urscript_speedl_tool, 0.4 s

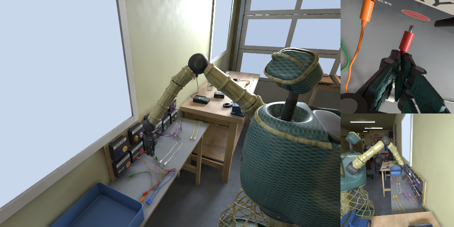R -158 867 1018, -4 100 1, 45 1 89, 5. Base. Camera 942, -1 48 88, 100 2 0

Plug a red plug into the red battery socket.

speedl(in_tool([0.031, -0.001, 0.003, 0.00, 0.00, 0.00]), a=5)
rq_move(255)
set_base([0.000, 0.000, 0.000])
